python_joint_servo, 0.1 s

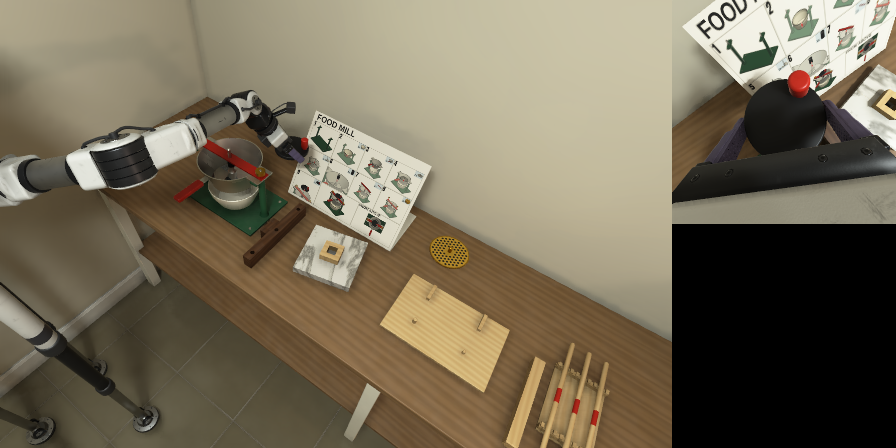R joints 65 110 -107 83 86 -50 -131, 881 -313 1016, 52 -24 -82, -42 -91 1, 102. Torso joints 676. Base. Camera 156 -901 1786, 56 31 -77, 57 -82 8
arm.servo_j([1.141, 1.921, -1.875, 1.444, 1.504, -0.876, -2.294])
arm.gripper.move(0.102)
torso.move(0.676)
base.move(0.000, 0.000, 0.000)

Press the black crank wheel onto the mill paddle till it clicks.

arm.servo_j([1.142, 1.921, -1.874, 1.445, 1.504, -0.876, -2.293])
arm.gripper.move(0.092)
